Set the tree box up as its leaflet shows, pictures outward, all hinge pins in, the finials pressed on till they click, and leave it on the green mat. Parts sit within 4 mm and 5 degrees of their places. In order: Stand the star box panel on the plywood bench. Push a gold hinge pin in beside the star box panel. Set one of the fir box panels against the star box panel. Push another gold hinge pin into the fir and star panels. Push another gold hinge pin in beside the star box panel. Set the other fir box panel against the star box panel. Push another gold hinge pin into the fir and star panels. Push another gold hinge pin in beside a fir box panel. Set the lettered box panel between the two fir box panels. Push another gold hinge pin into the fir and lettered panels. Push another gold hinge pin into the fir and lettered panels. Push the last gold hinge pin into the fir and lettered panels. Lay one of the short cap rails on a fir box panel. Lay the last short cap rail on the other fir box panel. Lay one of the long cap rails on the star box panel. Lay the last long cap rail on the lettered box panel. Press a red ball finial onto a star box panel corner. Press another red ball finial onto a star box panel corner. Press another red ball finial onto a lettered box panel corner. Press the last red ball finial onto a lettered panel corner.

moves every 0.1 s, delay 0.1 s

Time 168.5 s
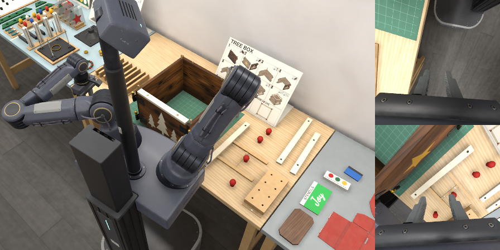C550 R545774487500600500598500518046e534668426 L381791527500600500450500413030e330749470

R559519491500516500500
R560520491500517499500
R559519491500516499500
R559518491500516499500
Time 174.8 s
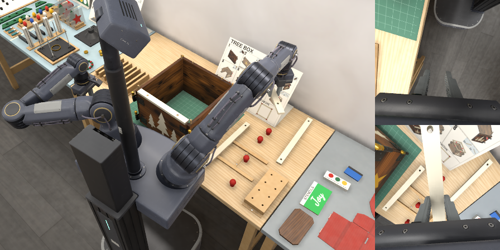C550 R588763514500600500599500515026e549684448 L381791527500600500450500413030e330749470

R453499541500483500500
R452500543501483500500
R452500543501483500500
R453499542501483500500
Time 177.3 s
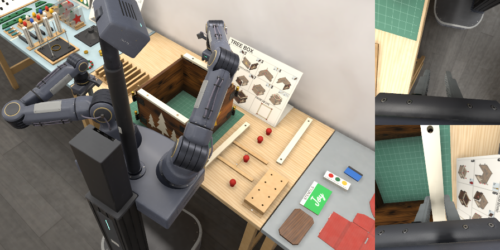C550 R526770557500600500567500575026e527694481 L381791527500600500450500413030e330749470

R500508499
hold
hold
R500499498
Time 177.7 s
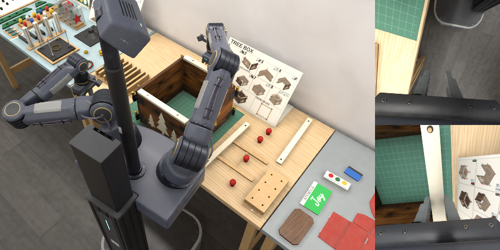C550 R526772557500600500567500575026e528695481 L381791527500600500450500413030e330749470

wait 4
R501499498
hold
hold
hold
R501499499500499500520
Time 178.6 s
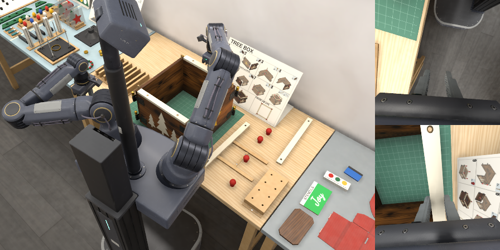C550 R526772557500600500567500575026e528695481 L381791527500600500450500413030e330749470

hold
hold
hold
hold
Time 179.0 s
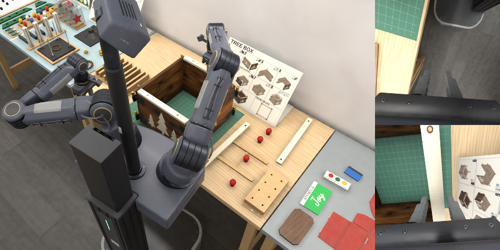C550 R527772557500600500566500575045e528695481 L381791527500600500450500413030e330749470

hold
R500492498
R500480498
R507472494500496500500
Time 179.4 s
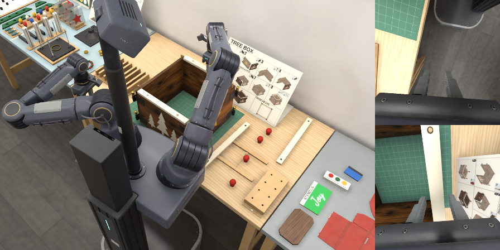C550 R527770557500600500566500575046e528695481 L381791527500600500450500413030e330749470

R521474485500489500500
R537482475500481500500
R547492467500475501500
R551498464500472501500
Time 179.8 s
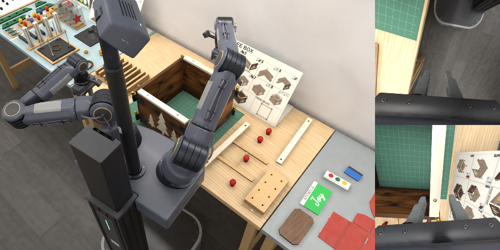C550 R537761550500600500550500587046e532690474 L381791527500600500450500413030e330749470

R553500463500471500500e532495467
R547503464500471500500
R542509463500470500500
R532518464500470500500
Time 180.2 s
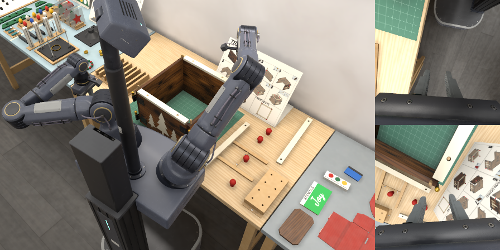C550 R558762535499600500509500600046e545687461 L381791527500600500450500413030e330749470

R521527465500470499500
R508536467500471499500
R498544468500471500500
R491550469500471500500
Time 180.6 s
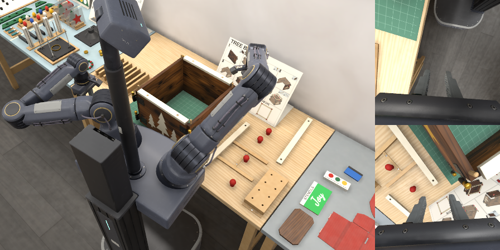C550 R565775521500600500467500594046e552687450 L381791527500600500450500413030e330749470

R487554469500471500500
R487553473500474500500
R491551480500481500500
R494543487500488500500
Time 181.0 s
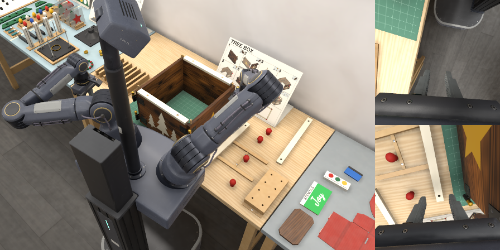C550 R560798509500600500432500574046e557691447 L381791527500600500450500413030e330749470

R497533493
R499519497
R500507499500500500500
hold
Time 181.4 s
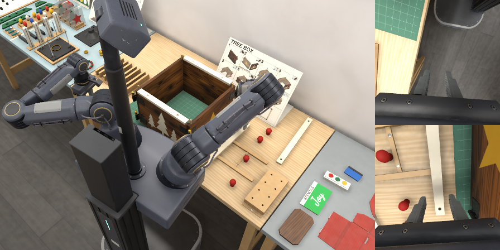C550 R559810507500600500427500569046e561697450 L381791527500600500450500413030e330749470

hold
hold
R500511499
R500523499
R500527499
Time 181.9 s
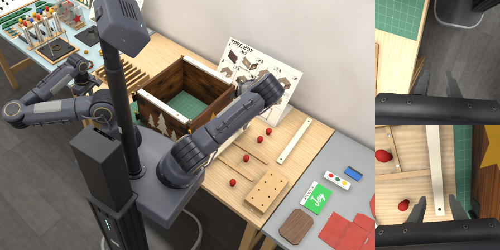C550 R559812507500600500427500568046e561698451 L381791527500600500450500413030e330749470

R500524499
R499521499
R500517499
R500509499
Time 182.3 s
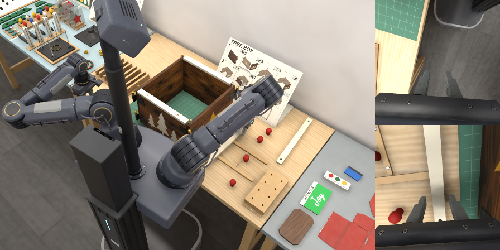C550 R559824507500600499427500568046e563706457 L381791527500600500450500413030e330749470

R500503499
hold
R500499499501500500460
R500499499501500500460
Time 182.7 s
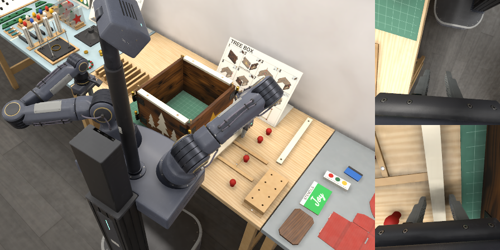C550 R559826507500600499427500568046e563706457 L381791527500600500450500413030e330749470

R500499499500500500460
hold
R500499499500500500468
hold
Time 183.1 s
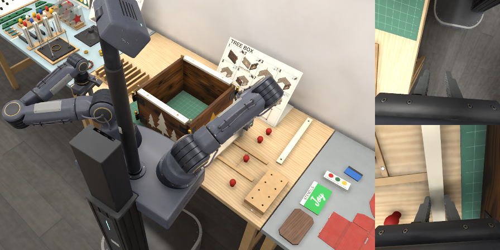C550 R559825507500600500427500568026e563706457 L381791527500600500450500413030e330749470

hold
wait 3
R500486500
R500471500
R498458500
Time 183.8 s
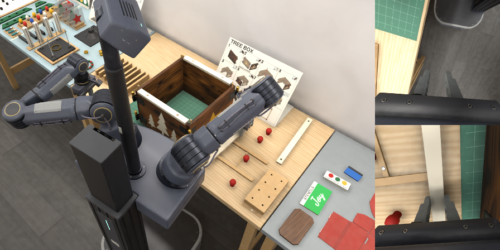C550 R559823507500600500427500568026e563705456 L381791527500600500450500413030e330749470

R496450501
R494443503
R493438505500499500500
R492435505
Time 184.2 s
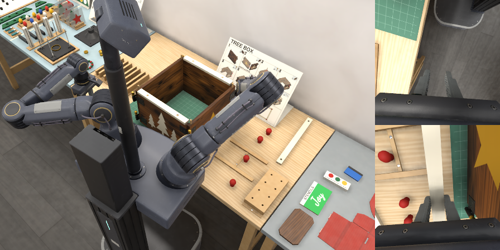C550 R557800508500600500427500568026e557690446 L381791527500600500450500413030e330749470

R492435504
R492436504499499501500
R491438506
R484451511500499500500
